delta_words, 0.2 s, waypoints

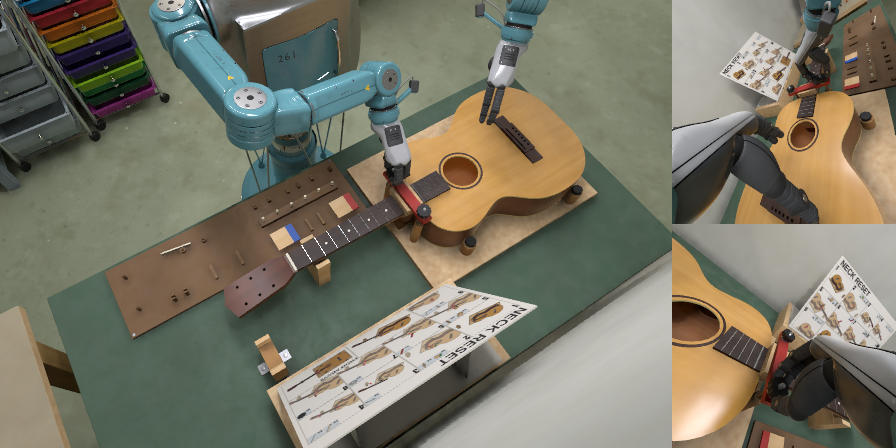R 135 931 601, 0 100 0, 30 0 -95, 20, tips 8 28 123, 24 62 125, 6 64 125. L 352 860 752, 0 100 0, 23 0 97, 96, tips 15 12 123, 21 -106 124, 4 -106 125. Base. Camera 1089, 0 89 45, 100 0 0

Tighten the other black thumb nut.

R up 1 cw 17 close 15t517526490i498488496m499487494 L right 0 B500500500
